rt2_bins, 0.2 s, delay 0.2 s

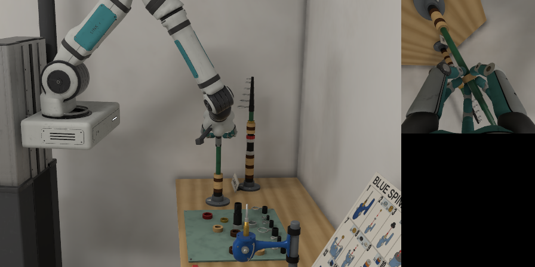R 497 216 243, -5 79 -61, -4 60 80, 27, tips 0 -20 145, 19 -7 146, 14 18 146, -14 18 147, -19 -6 145. Camera 629 -1504 681, -11 96 -25, 99 11 1

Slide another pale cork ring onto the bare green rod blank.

0 129 128 94 113 127 128 236 128 128 128 128 128 128 128 128 128 128 128 128 128 128 128
